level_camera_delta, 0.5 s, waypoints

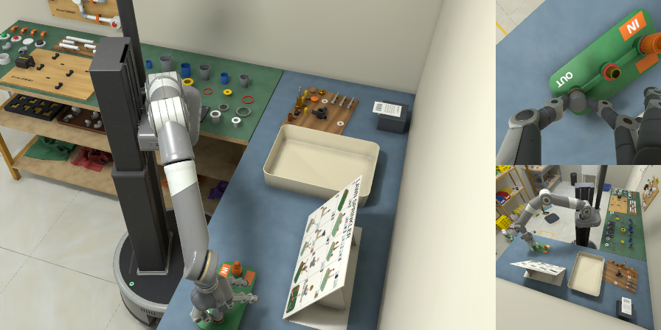R -95 1349 727, 10 99 6, 85 -12 52, 26, tips 0 -26 175, 30 116 164, 0 23 177, -30 116 165. Base. Camera 1413, 0 71 70, 100 0 0

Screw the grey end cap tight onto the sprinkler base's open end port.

R500499501500623500485t500515495i500485510m500478492r500488508 B500500500
